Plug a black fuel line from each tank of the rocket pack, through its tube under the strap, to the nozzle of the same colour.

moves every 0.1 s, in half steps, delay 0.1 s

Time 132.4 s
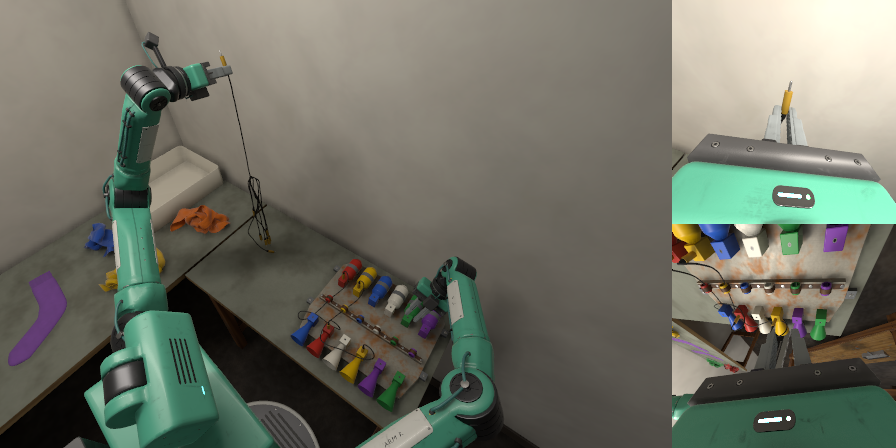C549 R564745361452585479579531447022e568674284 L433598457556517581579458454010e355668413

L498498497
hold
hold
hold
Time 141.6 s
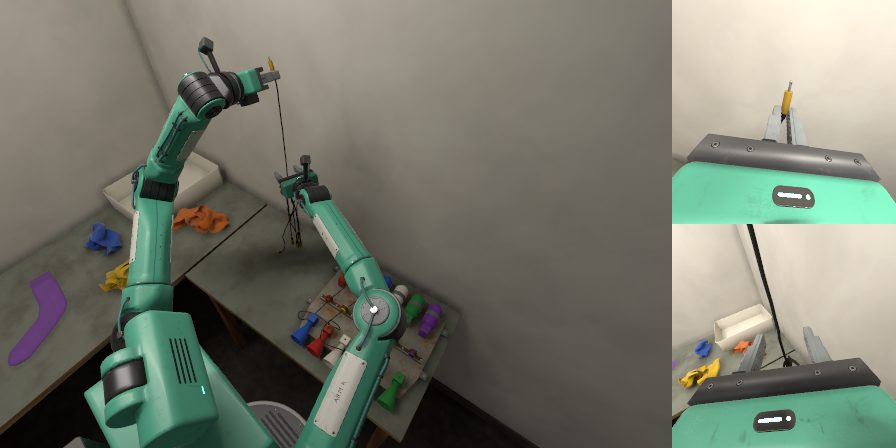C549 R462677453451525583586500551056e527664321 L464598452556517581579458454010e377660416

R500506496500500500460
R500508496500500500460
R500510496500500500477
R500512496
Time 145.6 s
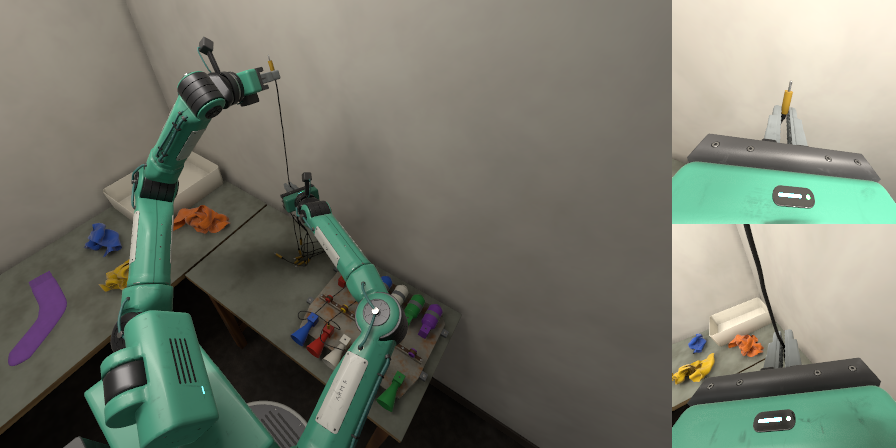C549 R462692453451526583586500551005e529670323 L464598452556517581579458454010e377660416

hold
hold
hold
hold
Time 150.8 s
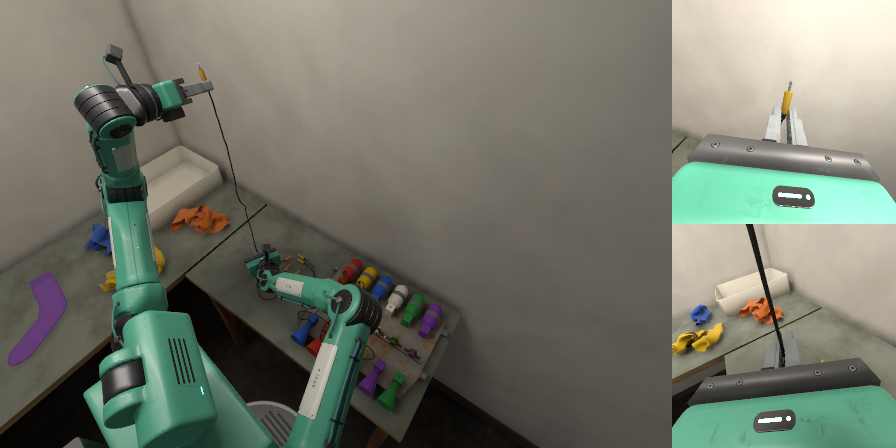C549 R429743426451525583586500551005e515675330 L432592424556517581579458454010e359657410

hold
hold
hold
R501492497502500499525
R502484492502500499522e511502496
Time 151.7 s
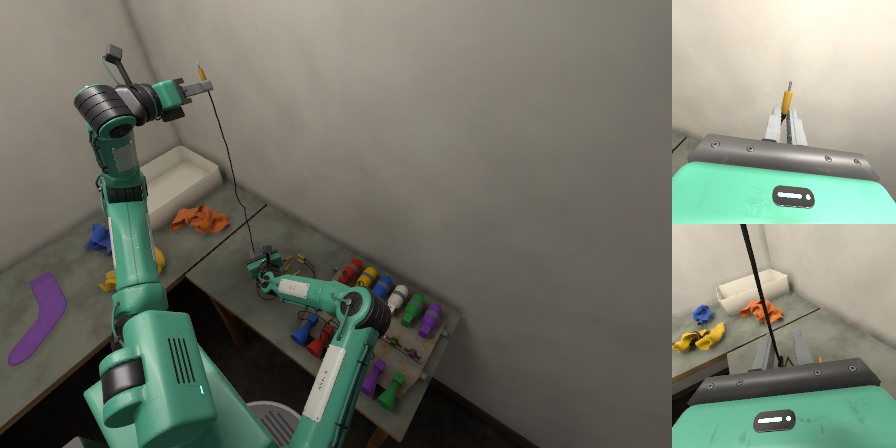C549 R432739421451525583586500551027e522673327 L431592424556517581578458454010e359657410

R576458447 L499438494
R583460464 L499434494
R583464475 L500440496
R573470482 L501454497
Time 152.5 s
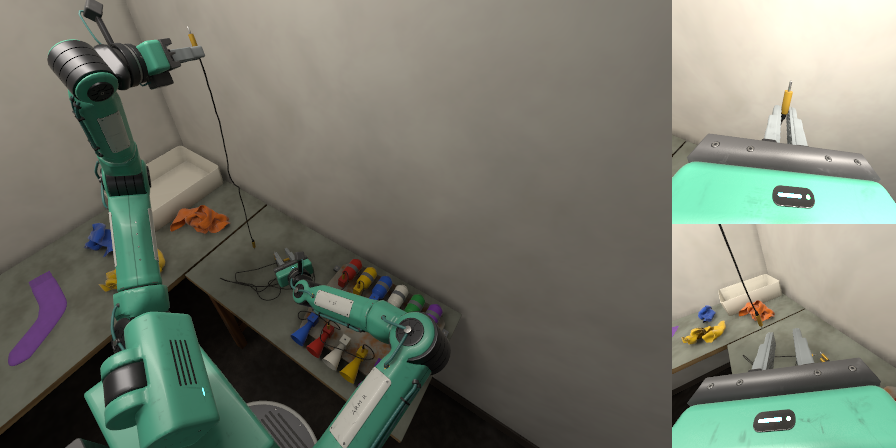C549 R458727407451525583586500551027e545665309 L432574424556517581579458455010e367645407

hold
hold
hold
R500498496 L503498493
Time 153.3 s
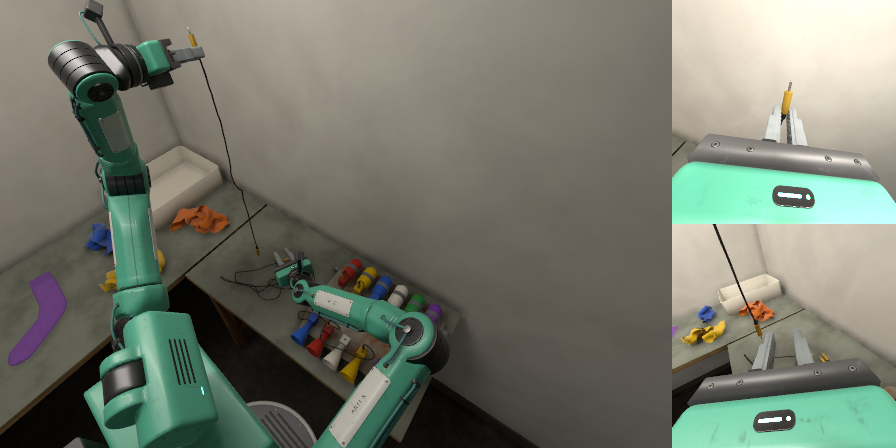C549 R458727408451525583586500551027e545665309 L432574424556517581579458454010e367645407

hold
hold
hold
hold
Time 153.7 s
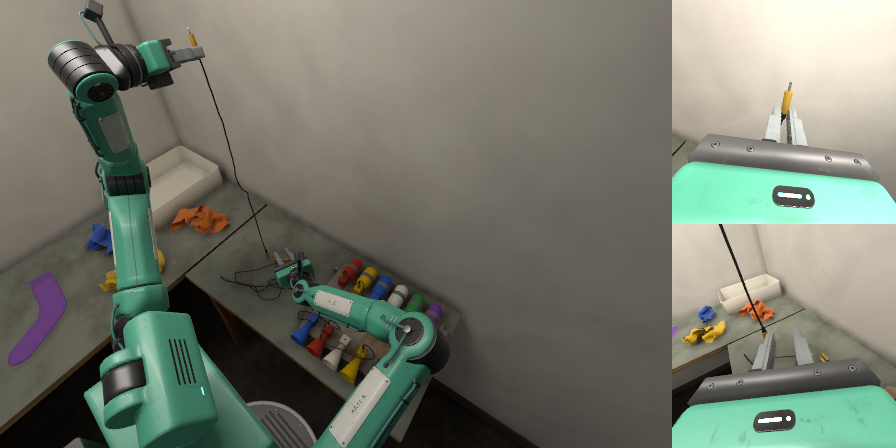C549 R458727408451525583586500551027e545665309 L432574424556517581579458454010e367645407

hold
hold
hold
hold
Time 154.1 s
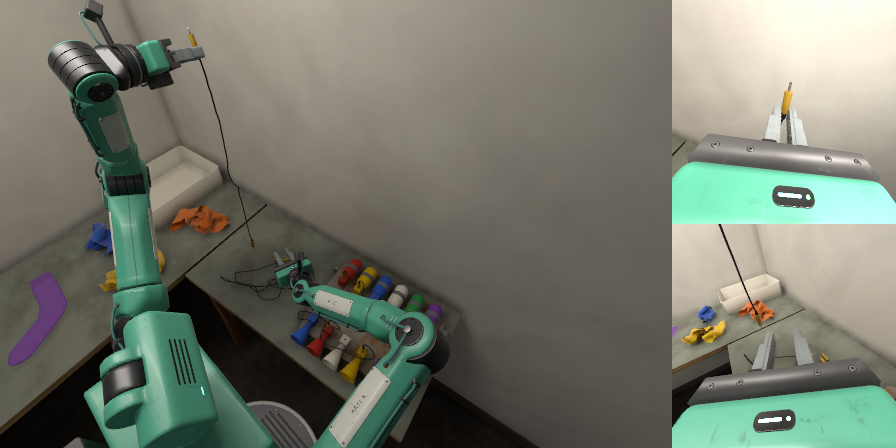C549 R458727408451525583586500551027e545665309 L432574424556517581579458454010e367645407

hold
hold
hold
hold
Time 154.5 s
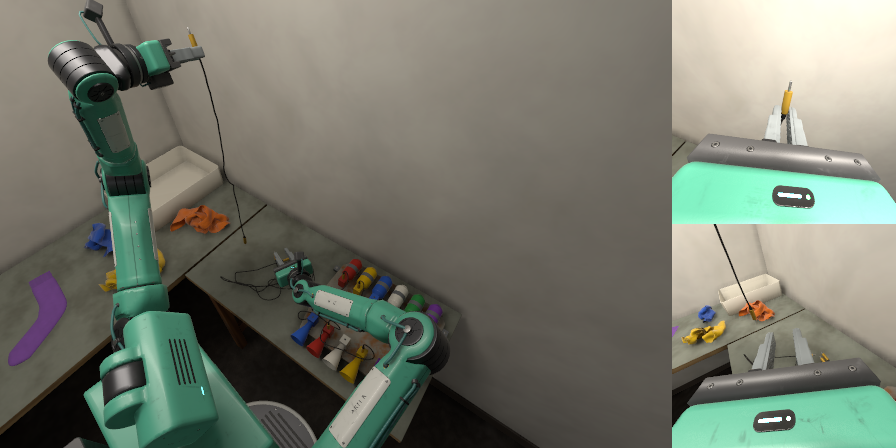C549 R458727408451525583586500551027e545665309 L432574424556517581579458454010e367645407

hold
hold
hold
hold
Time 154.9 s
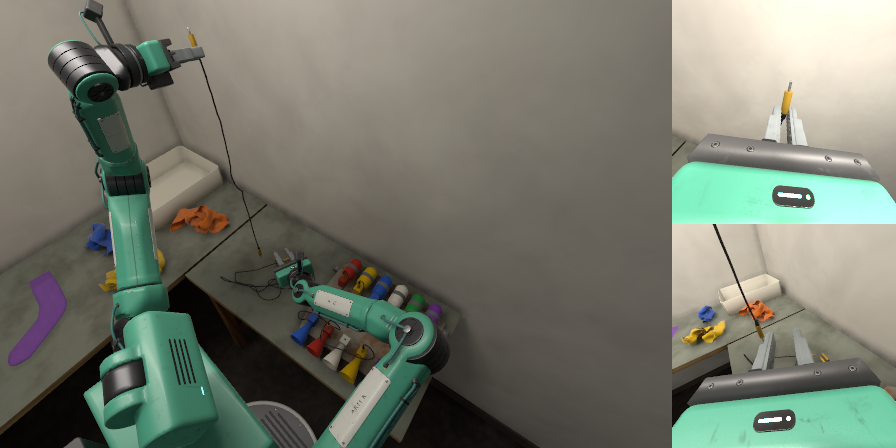C549 R458727408451525583586500551027e545665309 L432574424556517581579458454010e367645407

hold
hold
hold
hold
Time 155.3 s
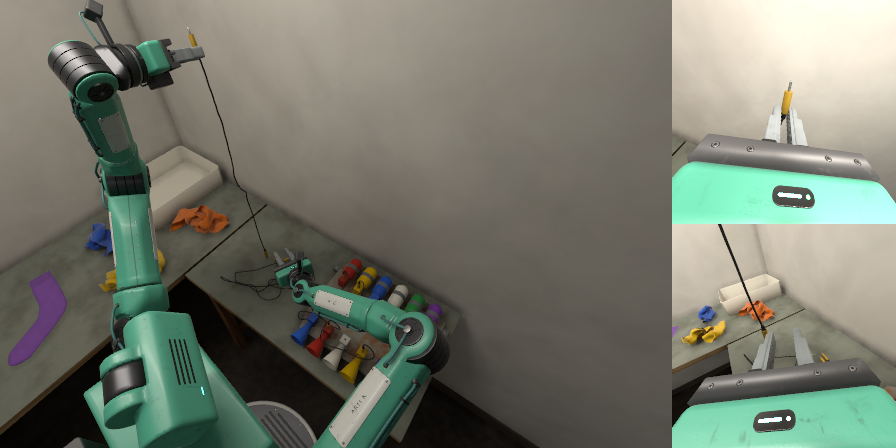C549 R458727408451525583586500551027e545665309 L432574424556517581579458454010e367645407

hold
hold
hold
hold
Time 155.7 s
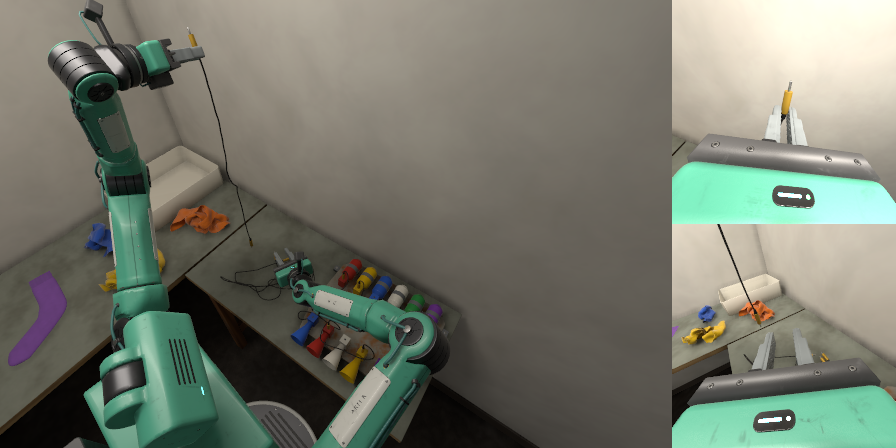C549 R458727408451525583586500551027e545665309 L432574424556517581579458454010e367645407

hold
hold
hold
hold
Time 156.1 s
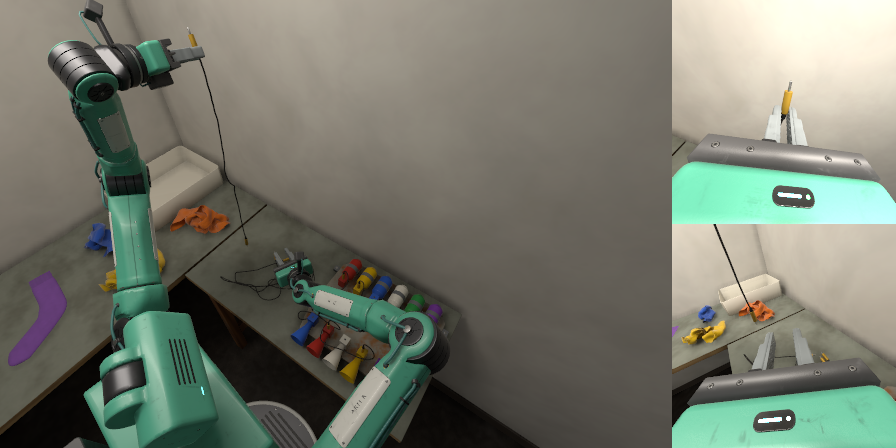C549 R458727408451525583586500551027e545665309 L432574424556517581579458454010e367645407

hold
hold
hold
hold
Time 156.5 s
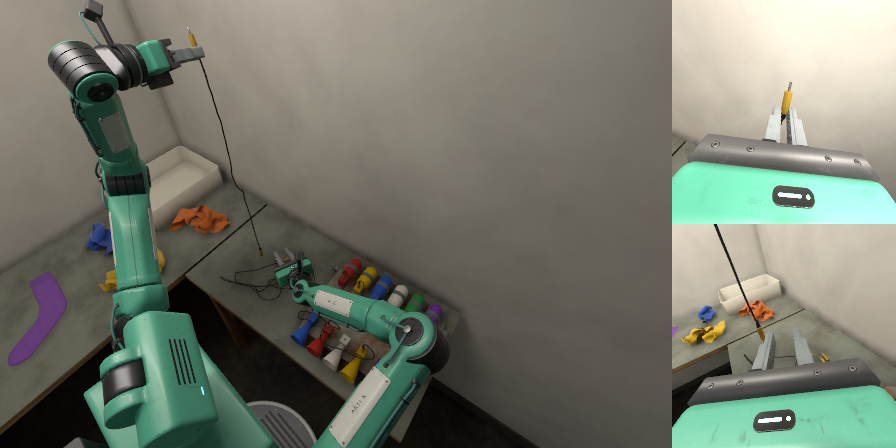C549 R458727408451525583586500551027e545665309 L432574424556517581579458454010e367645407

hold
hold
hold
hold
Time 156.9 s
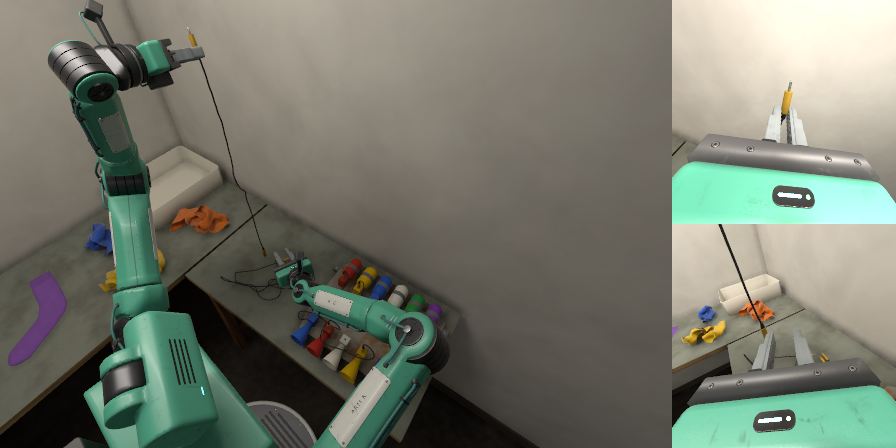C549 R458727408451525583586500551027e545665309 L432574424556517581579458454010e367645407

hold
hold
hold
hold
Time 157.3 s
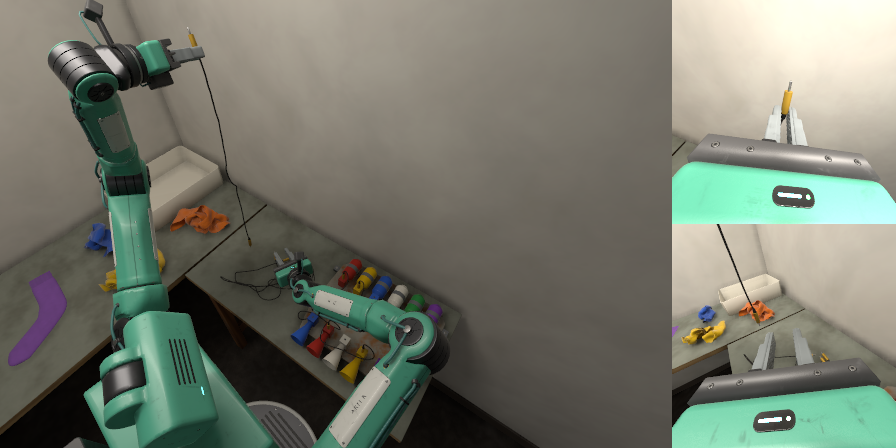C549 R458727408451525583586500551027e545665309 L432574424556517581579458454010e367645407

hold
hold
hold
hold
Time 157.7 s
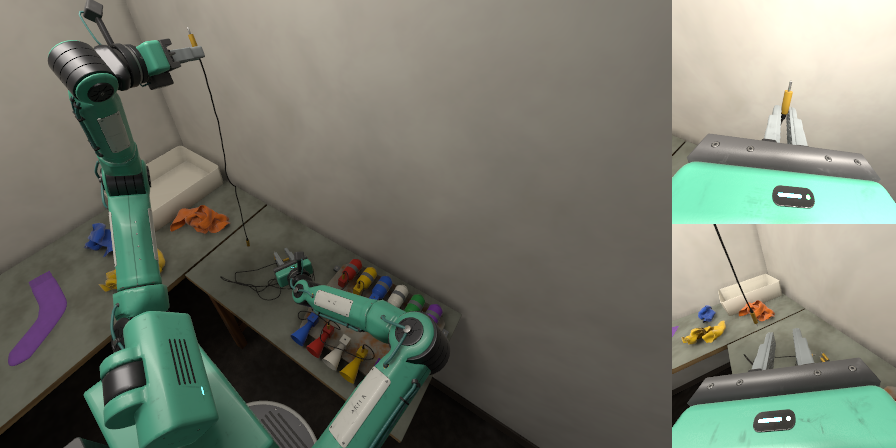C549 R458727408451525583586500551027e545665309 L432574424556517581579458454010e367645407

hold
hold
hold
hold
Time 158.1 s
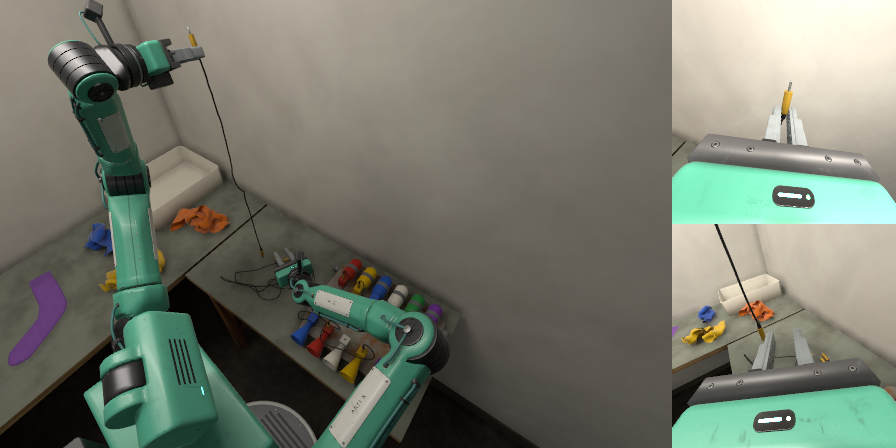C549 R458727408451525583586500551027e545665309 L432574424556517581579458454010e367645407

hold
hold
hold
hold
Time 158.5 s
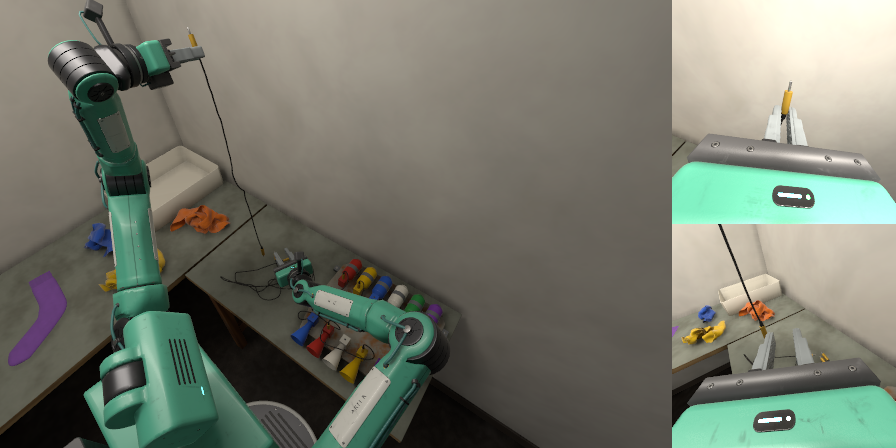C549 R458727408451525583586500551027e545665309 L432574424556517581579458454010e367645407

hold
hold
hold
hold
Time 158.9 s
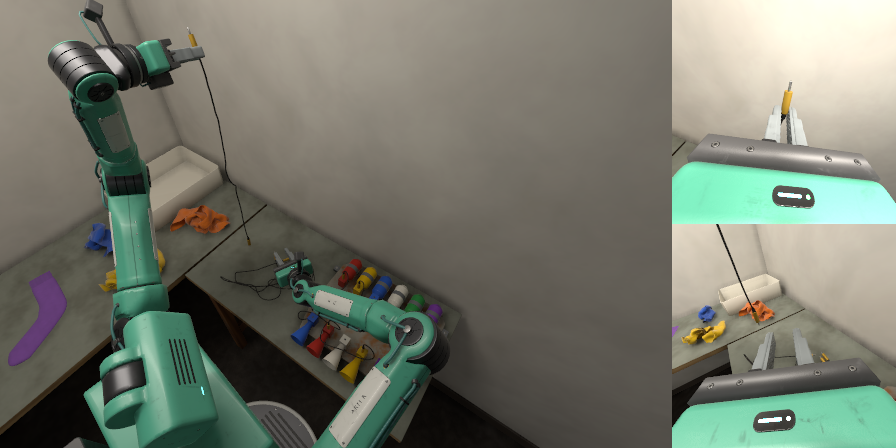C549 R458727408451525583586500551027e545665309 L432574424556517581579458454010e367645407

hold
hold
hold
hold
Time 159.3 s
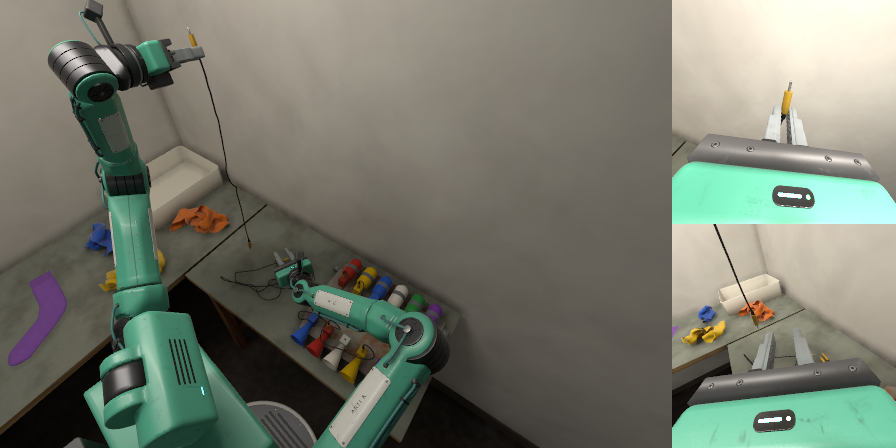C549 R458727408451525583586500551027e545665309 L432574424556517581579458454010e367645407

hold
hold
hold
hold
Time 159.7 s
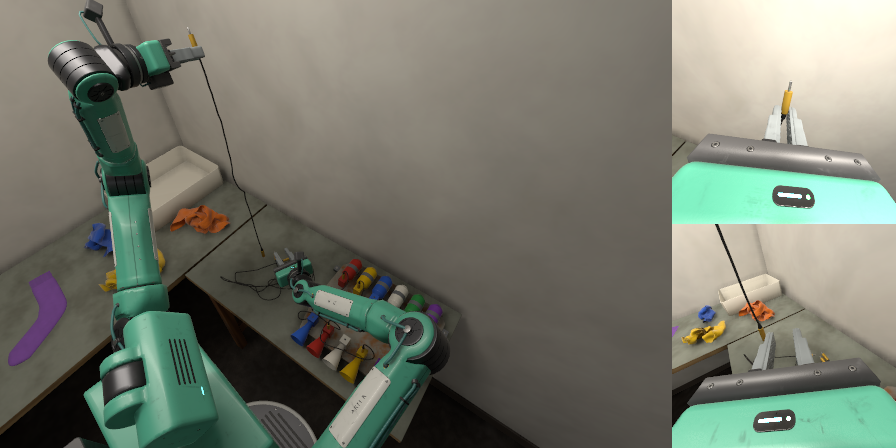C549 R458727408451525583586500551027e545665309 L432574424556517581579458454010e367645407

hold
hold
hold
hold
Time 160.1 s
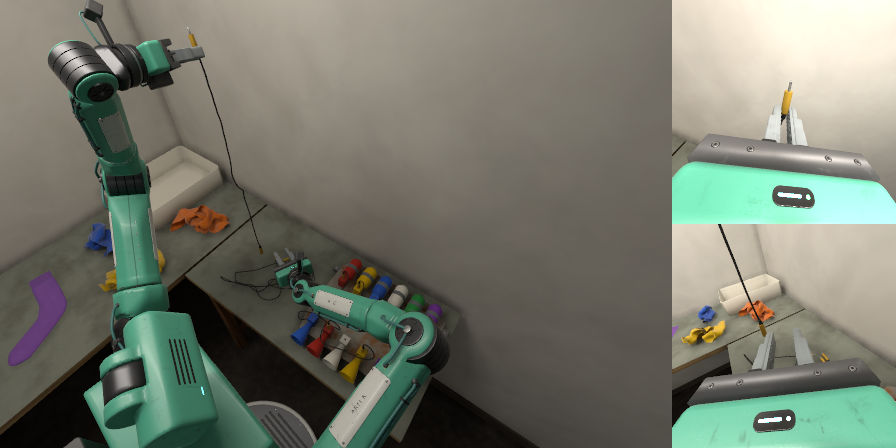C549 R458727408451525583586500551027e545665309 L432574424556517581579458454010e367645407

hold
hold
hold
hold
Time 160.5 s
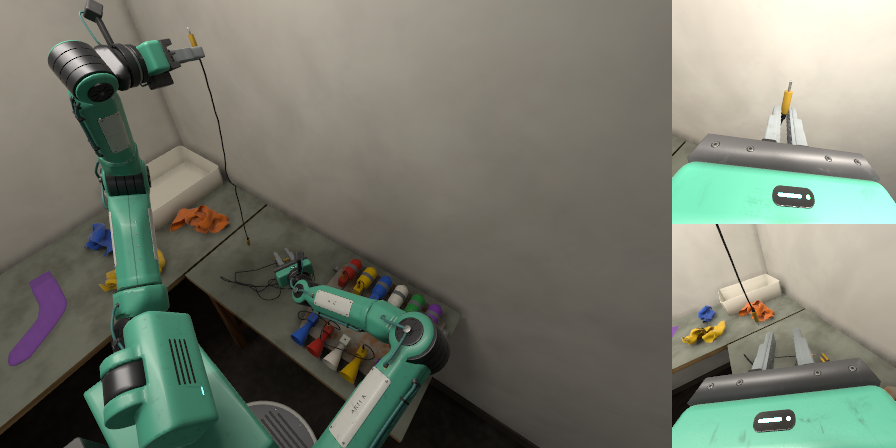C549 R458727408451525583586500551027e545665309 L432574424556517581579458454010e367645407

hold
hold
hold
hold
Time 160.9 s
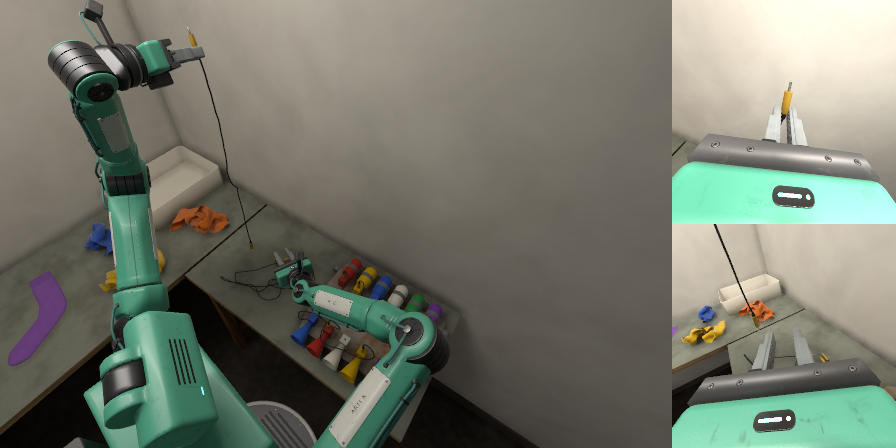C549 R458727408451525583586500551027e545665309 L432574424556517581579458454010e367645407

hold
hold
hold
hold
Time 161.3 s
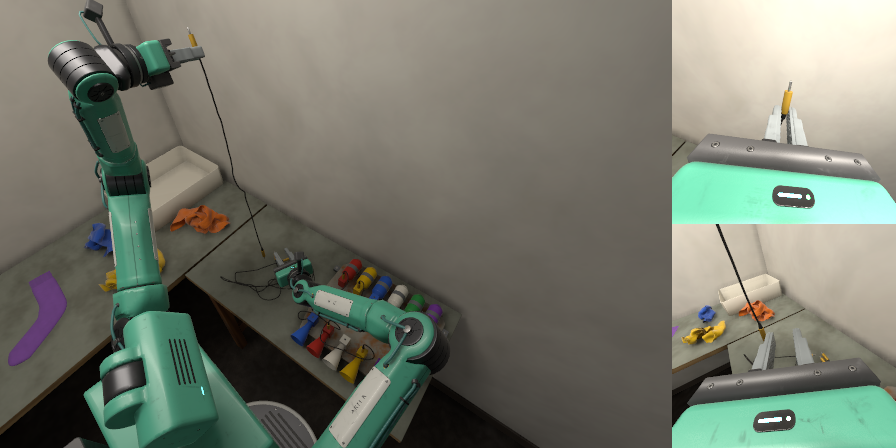C549 R458727408451525583586500551027e545665309 L432574424556517581579458454010e367645407

hold
hold
hold
hold
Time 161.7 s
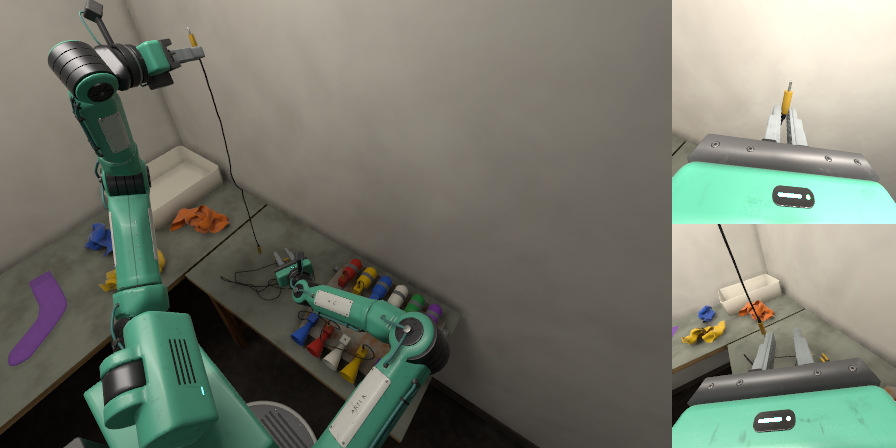C549 R458727408451525583586500551027e545665309 L432574424556517581579458454010e367645407

hold
hold
hold
hold
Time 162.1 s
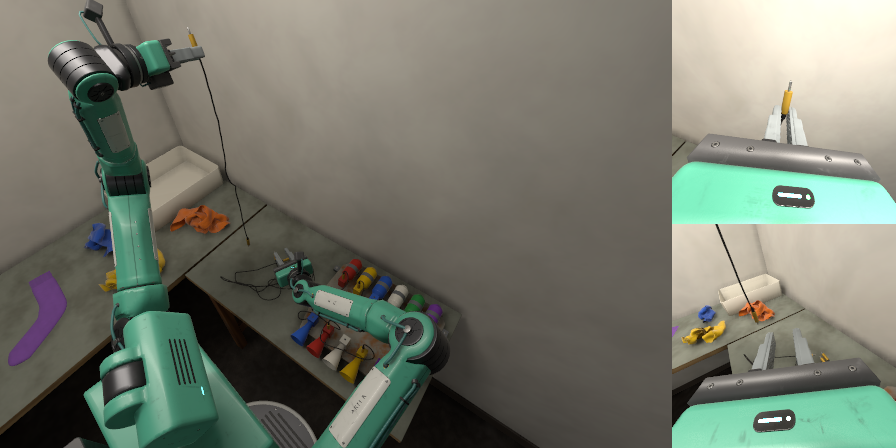C549 R458727408451525583586500551027e545665309 L432574424556517581579458454010e367645407

hold
hold
hold
hold
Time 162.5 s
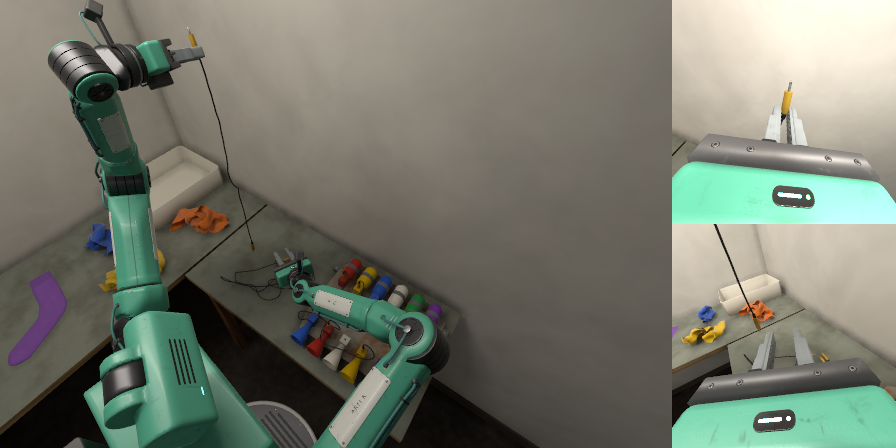C549 R458727408451525583586500551027e545665309 L432574424556517581579458454010e367645407

hold
hold
hold
hold
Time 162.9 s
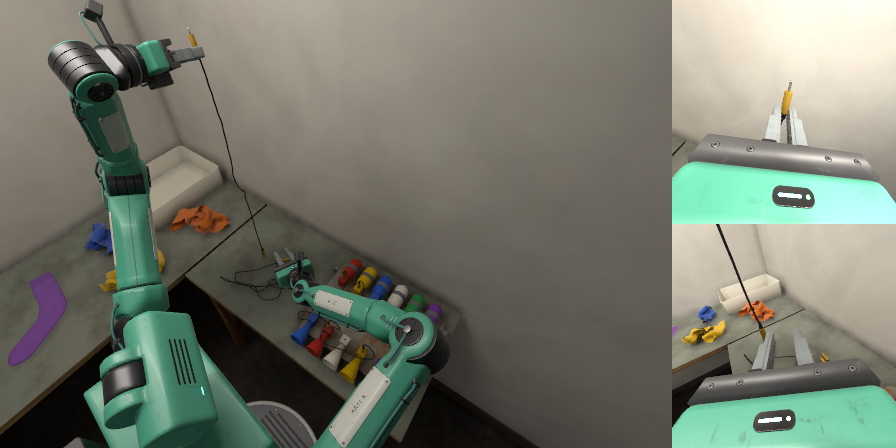C549 R458727408451525583586500551027e545665309 L432574424556517581579458454010e367645407

hold
hold
hold
hold
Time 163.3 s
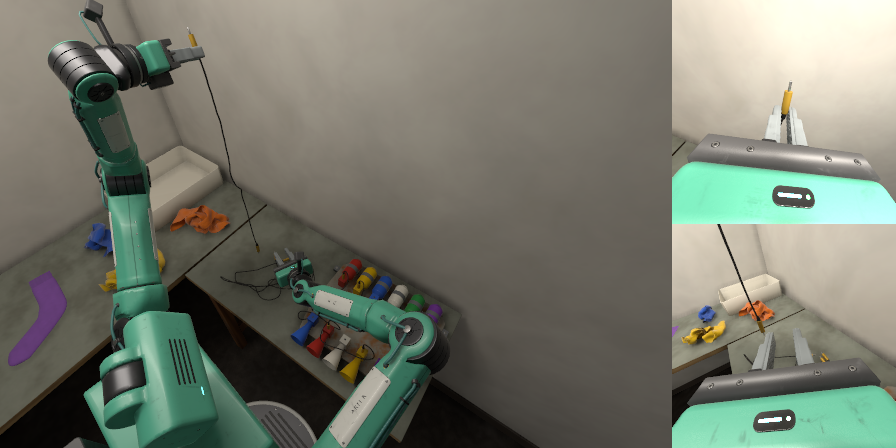C549 R458727408451525583586500551027e545665309 L432574424556517581579458454010e367645407

hold
hold
hold
hold
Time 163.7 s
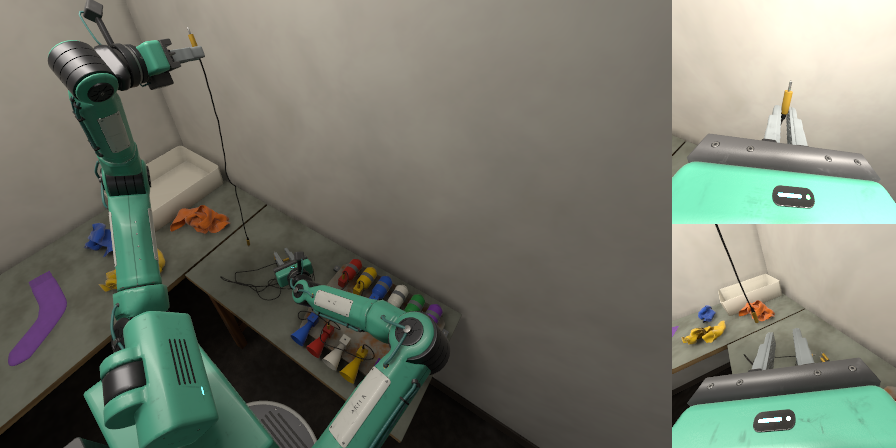C549 R458727408451525583586500551027e545665309 L432574424556517581579458454010e367645407

hold
hold
hold
hold
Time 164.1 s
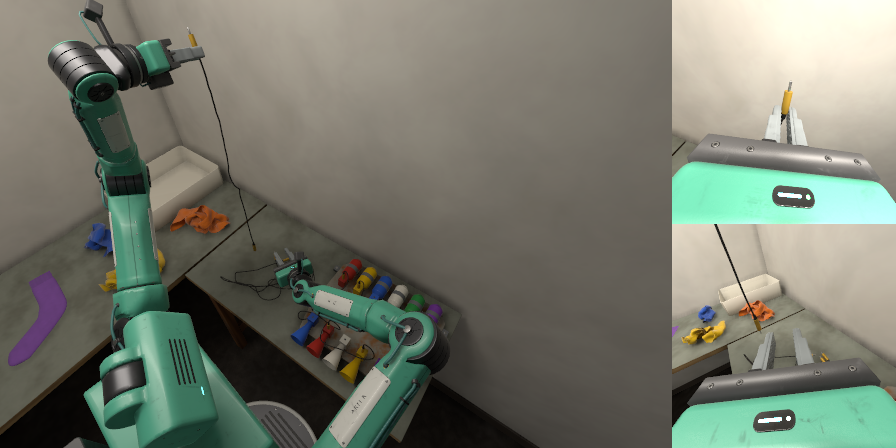C549 R458727408451525583586500551027e545665309 L432574424556517581579458454010e367645407

hold
hold
hold
hold
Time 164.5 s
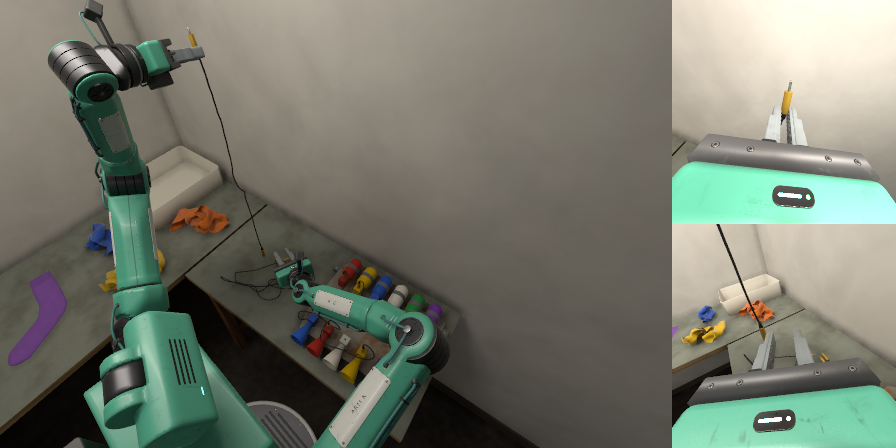C549 R458727408451525583586500551027e545665309 L432574424556517581579458454010e367645407

hold
hold
hold
hold
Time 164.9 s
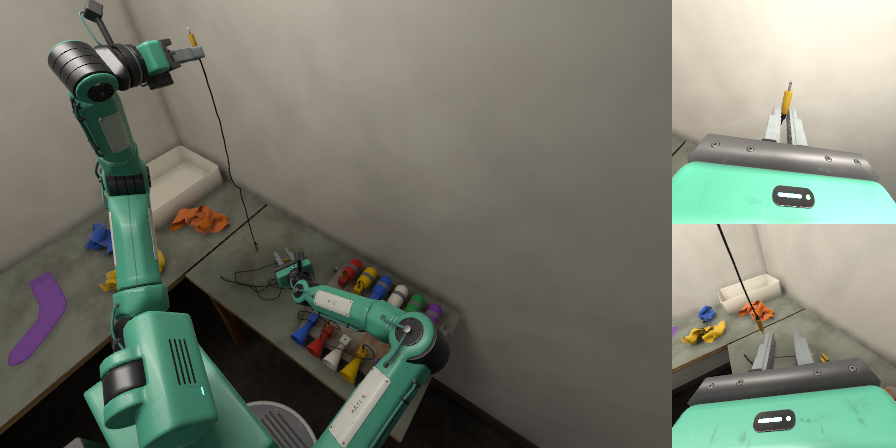C549 R458727408451525583586500551027e545665309 L432574424556517581579458454010e367645407

hold
hold
hold
hold
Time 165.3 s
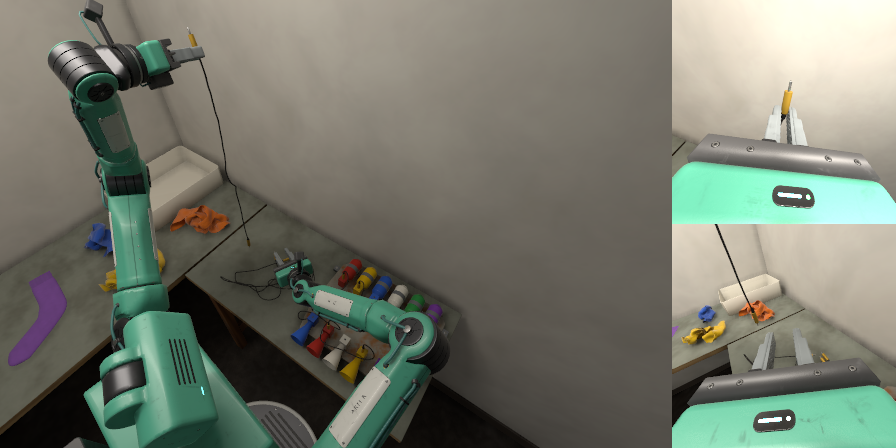C549 R458727408451525583586500551027e545665309 L432574424556517581579458454010e367645407

hold
hold
hold
hold
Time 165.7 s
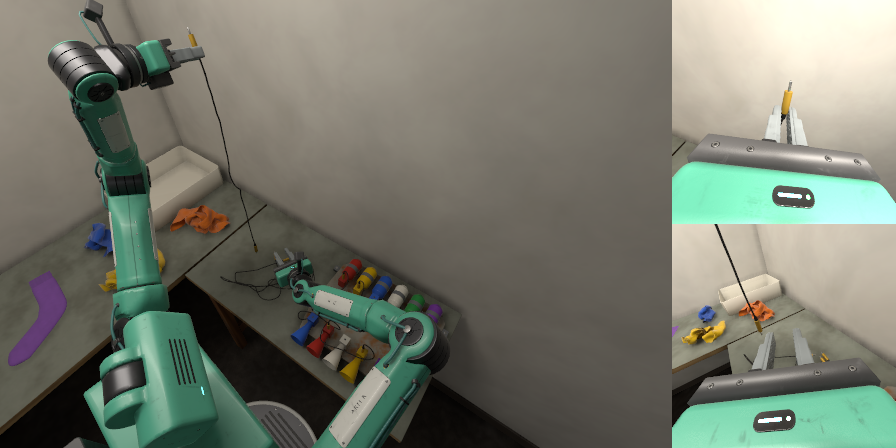C549 R458727408451525583586500551027e545665309 L432574424556517581579458454010e367645407

hold
hold
hold
hold
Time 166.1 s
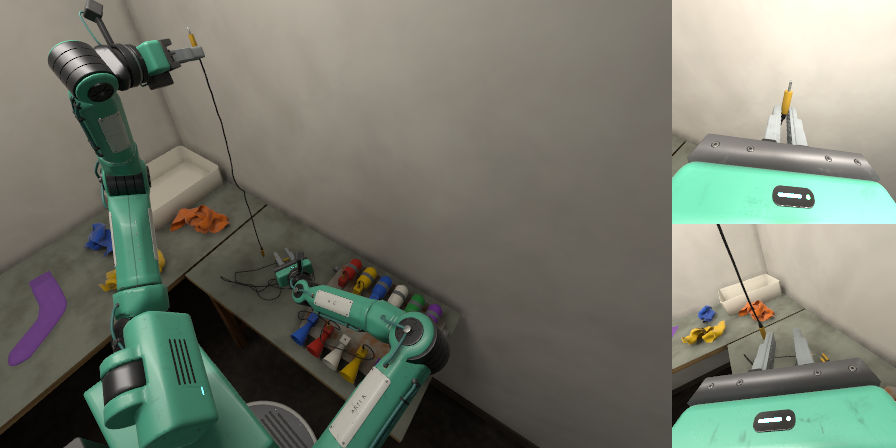C549 R458727408451525583586500551027e545665309 L432574424556517581579458454010e367645407

hold
hold
hold
hold
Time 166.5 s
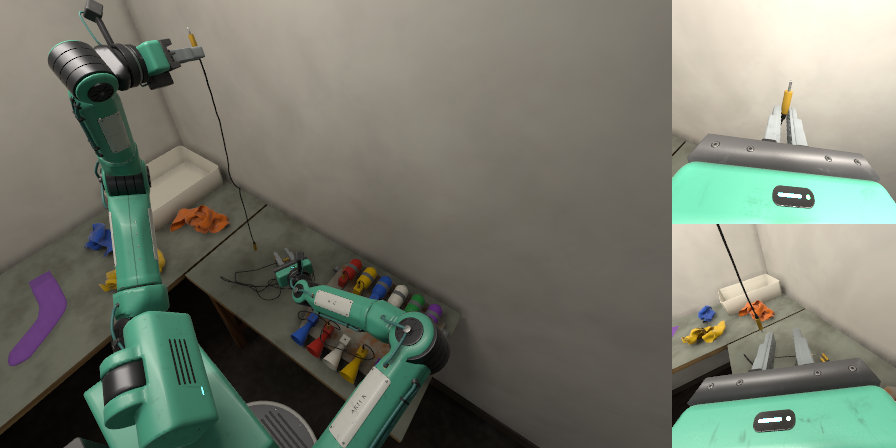C549 R458727408451525583586500551027e545665309 L432574424556517581579458454010e367645407

hold
hold
hold
hold
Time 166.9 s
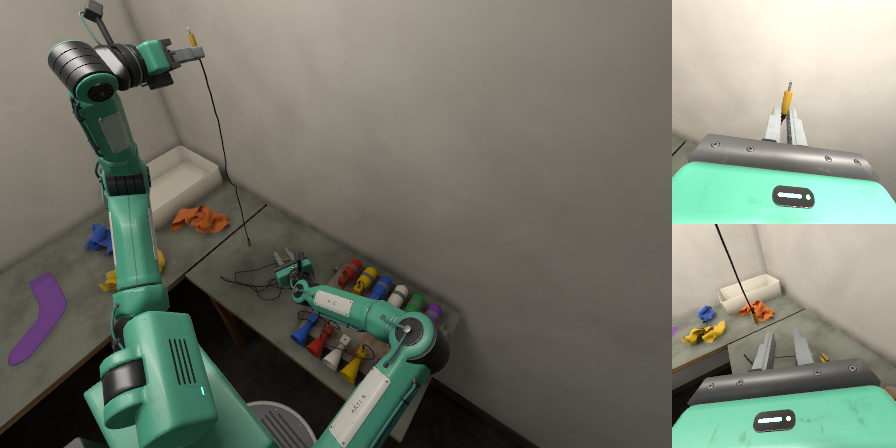C549 R458727408451525583586500551027e545665309 L432574424556517581579458454010e367645407

hold
hold
hold
hold
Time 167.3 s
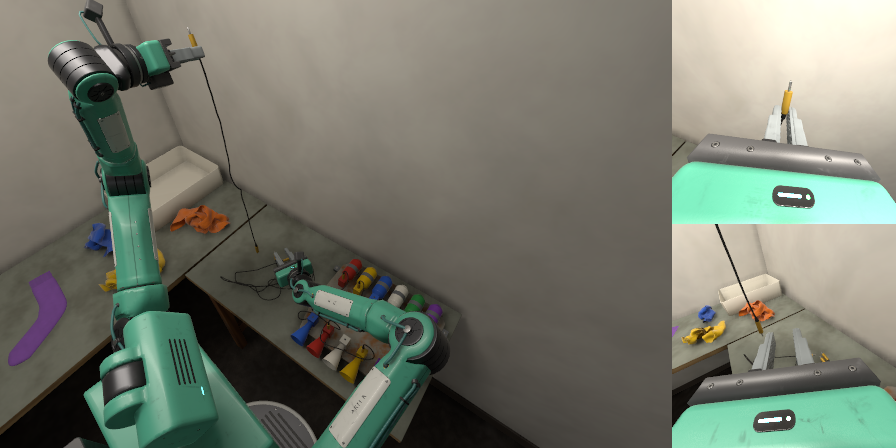C549 R458727408451525583586500551027e545665309 L432574424556517581579458454010e367645407

hold
hold
hold
hold
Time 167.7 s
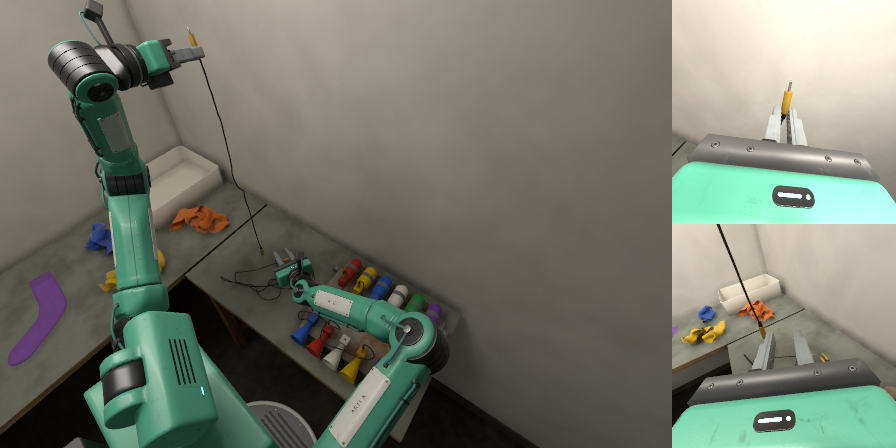C549 R458727408451525583586500551027e545665309 L432574424556517581579458454010e367645407

hold
hold
hold
hold
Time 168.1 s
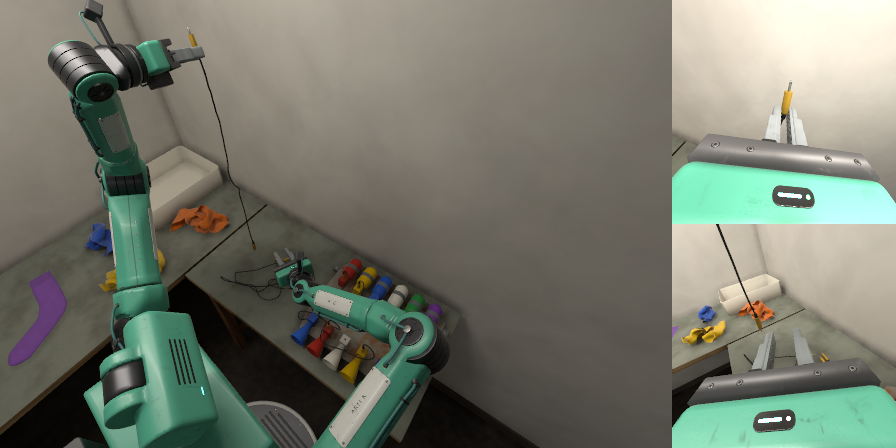C549 R458727408451525583586500551027e545665309 L432574424556517581579458454010e367645407

hold
hold
hold
hold
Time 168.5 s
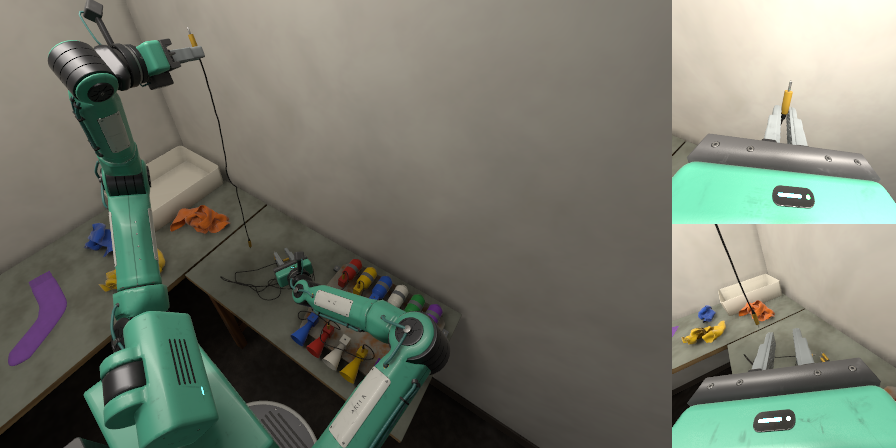C549 R458727408451525583586500551027e545665309 L432574424556517581579458454010e367645407

hold
hold
hold
hold
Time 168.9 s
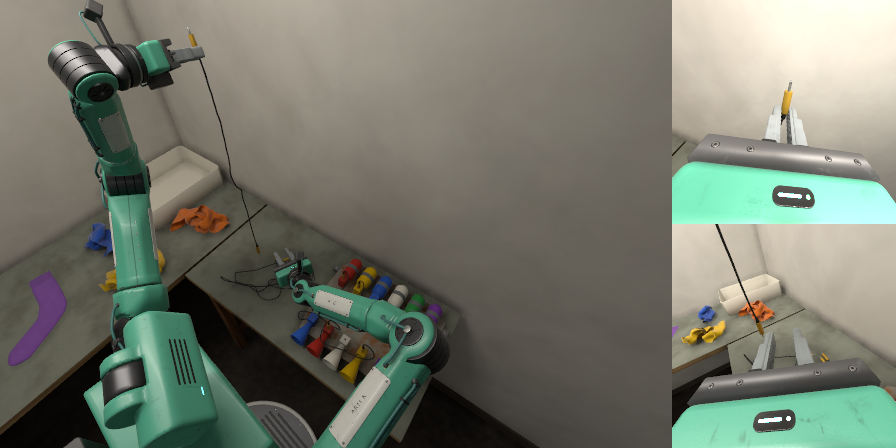C549 R458727408451525583586500551027e545665309 L432574424556517581579458454010e367645407

hold
hold
hold
hold
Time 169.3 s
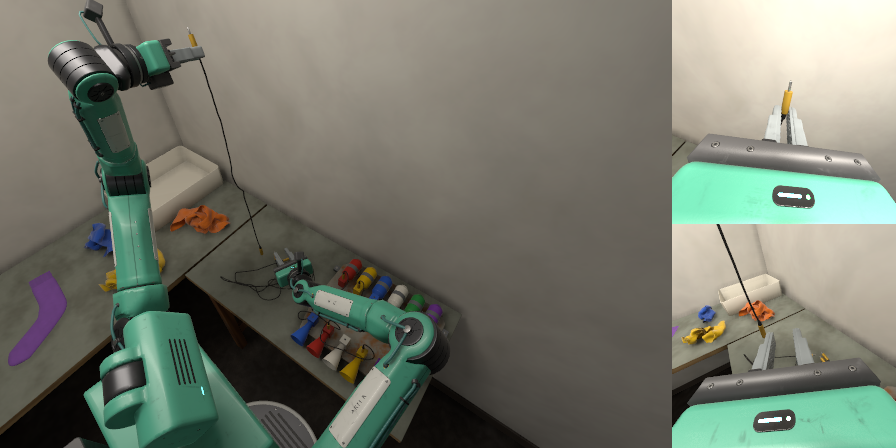C549 R458727408451525583586500551027e545665309 L432574424556517581579458454010e367645407

hold
hold
hold
hold
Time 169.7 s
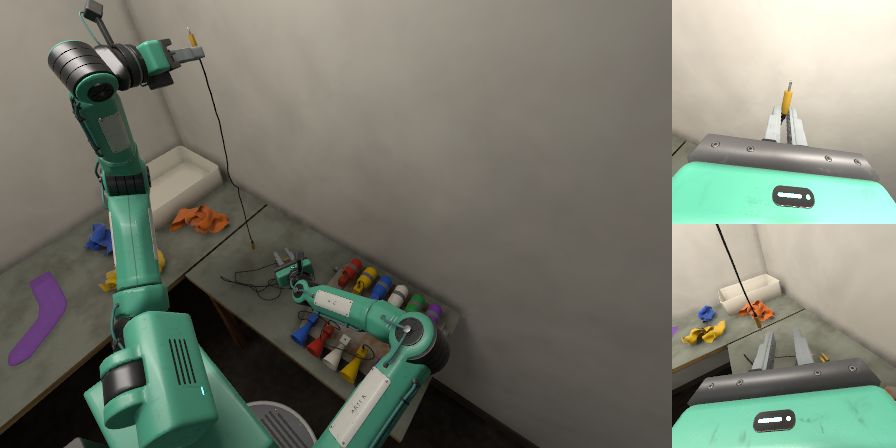C549 R458727408451525583586500551027e545665309 L432574424556517581579458454010e367645407

hold
hold
hold
hold
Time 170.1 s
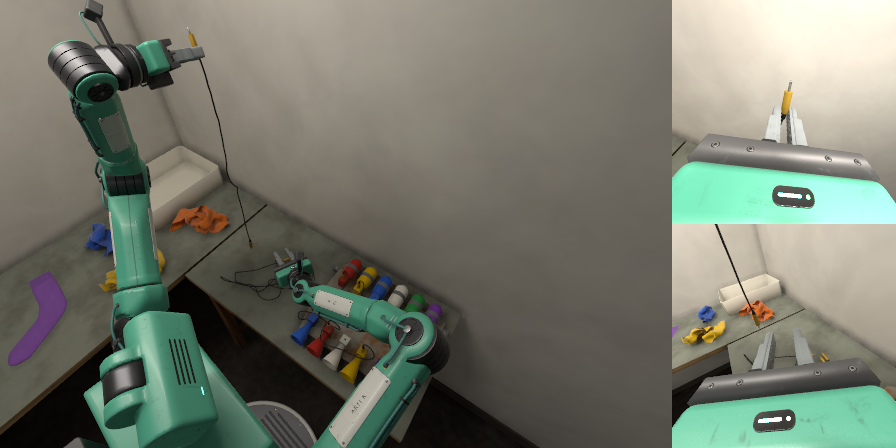C549 R458727408451525583586500551027e545665309 L432574424556517581579458454010e367645407

hold
hold
hold
hold
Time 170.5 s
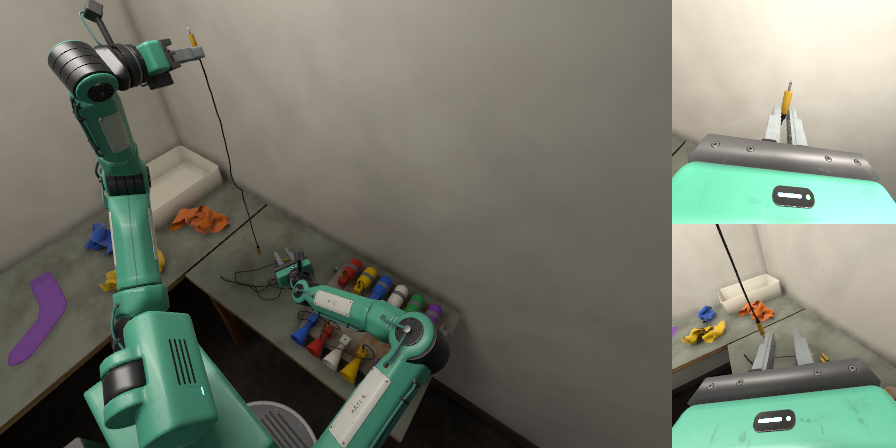C549 R458727408451525583586500551027e545665309 L432574424556517581579458454010e367645407

hold
hold
hold
hold
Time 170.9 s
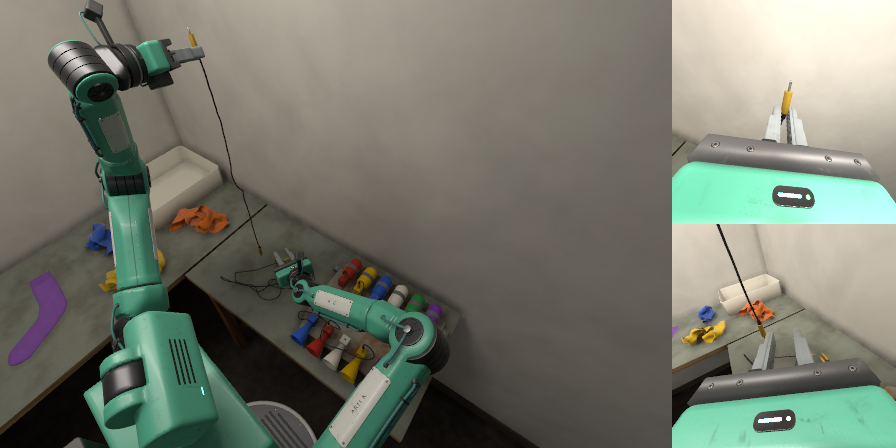C549 R458727408451525583586500551027e545665309 L432574424556517581579458454010e367645407

hold
hold
hold
hold
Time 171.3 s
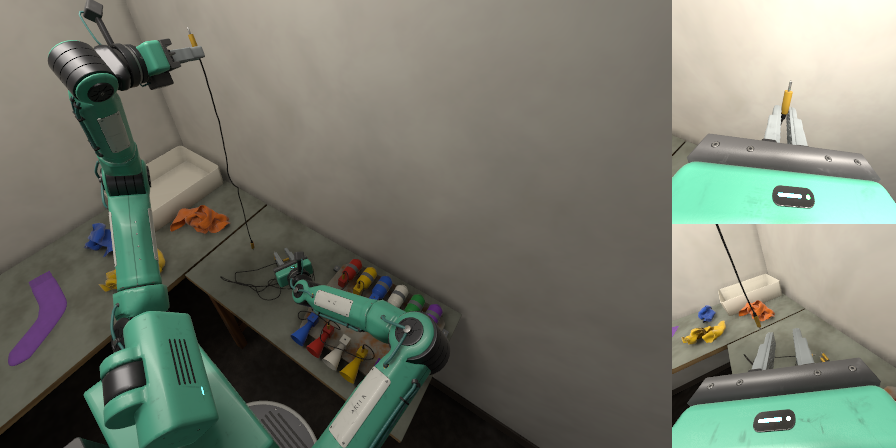C549 R458727408451525583586500551027e545665309 L432574424556517581579458454010e367645407

hold
hold
hold
hold
